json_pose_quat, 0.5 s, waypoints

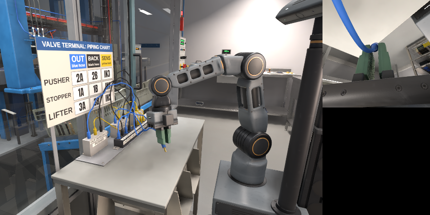R 359 246 118, -14 11 -98, -60 -80 0, 11. Base. Camera 139 861 408, 34 -90 -26, -93 -36 1
{"arm": {"position": [0.359, 0.246, 0.118], "rotation": [0.028, -0.945, 0.316, 0.083], "gripper": 0.011}, "base": [0.000, 0.000, 0.000]}

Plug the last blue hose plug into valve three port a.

{"arm": {"position": [0.360, 0.235, 0.170], "rotation": [-0.053, -0.946, 0.263, -0.184], "gripper": 0.000}}
